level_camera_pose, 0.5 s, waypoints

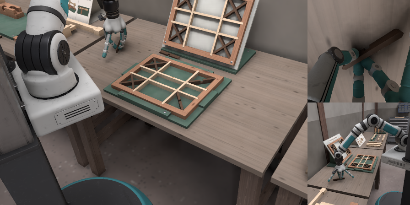R -233 748 1359, 0 100 0, 99 0 -14, 8, tips 0 -13 148, 113 -37 129, 7 9 148, -7 9 148, -112 -37 130. Base. Camera 769, -5 63 77, 100 8 0
R442687590500600500599500486008t500500500i500500500m500500500r500500500l500500500 B500500500

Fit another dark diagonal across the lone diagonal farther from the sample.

R442686590500600500599500486004t500524484i490503509m487482486r512485487l510503508
